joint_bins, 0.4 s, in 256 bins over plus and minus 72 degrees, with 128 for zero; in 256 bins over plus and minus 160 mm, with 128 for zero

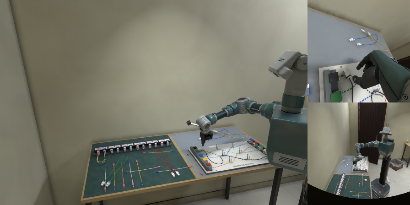R joints 77 48 -95 107 55 -108 142, 497 -248 74, 0 1 -100, 12 -99 -1, 9, tips 15 30 124, 15 64 125, 7 43 74, -10 40 66, -21 39 60. Torso joints 696. Base. Camera 89 929 745, 55 -78 -29, -82 -57 -2

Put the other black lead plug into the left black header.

128 121 128 114 142 123 149 27 128 128 128 128 128 128 128 128 128 128 128 128 128 128 128 128 128 128 128
